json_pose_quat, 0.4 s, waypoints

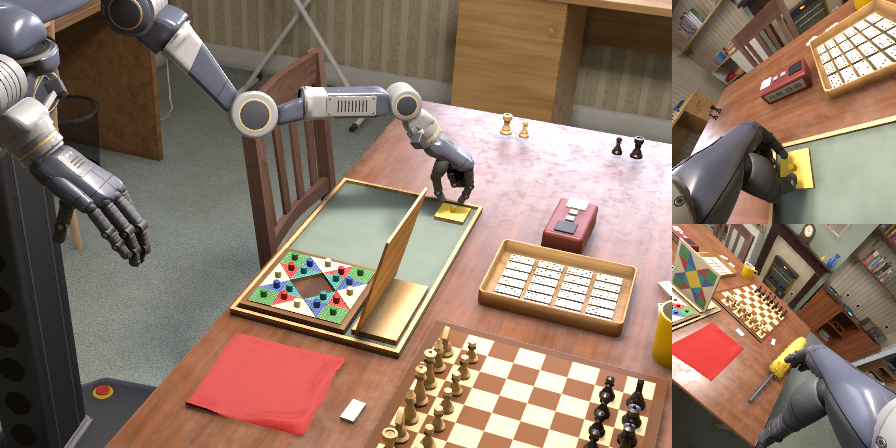R 325 -448 362, 0 0 -100, 100 0 0, 96, tips 15 -12 123, 21 106 124, 4 106 125, -13 107 122, -28 104 102. L 690 362 54, 0 0 -100, -97 -24 0, 13, tips 15 -28 124, 15 -67 125, 6 -43 74, -10 -40 66, -21 -39 60. Base. Camera 873 -1413 1024, -20 84 -51, 97 25 2
{"right": {"position": [0.325, -0.448, 0.362], "rotation": [0.001, -0.707, -0.707, 0.000], "gripper": 0.096, "thumb": [0.015, -0.012, 0.123], "index": [0.021, 0.106, 0.124], "middle": [0.004, 0.106, 0.125], "ring": [-0.013, 0.107, 0.122], "little": [-0.028, 0.104, 0.102]}, "left": {"position": [0.690, 0.362, 0.054], "rotation": [0.002, 0.786, -0.618, 0.000], "gripper": 0.013, "thumb": [0.015, -0.028, 0.124], "index": [0.015, -0.067, 0.125], "middle": [0.006, -0.043, 0.074], "ring": [-0.010, -0.040, 0.066], "little": [-0.021, -0.039, 0.060]}, "base": [0.000, 0.000, 0.000]}

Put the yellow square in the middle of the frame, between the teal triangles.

{"right": {"rotation": [0.002, -0.707, -0.707, 0.000]}, "left": {"position": [0.693, 0.366, 0.052], "rotation": [-0.002, 0.790, -0.613, 0.001], "gripper": 0.012, "middle": [0.006, -0.044, 0.074]}}
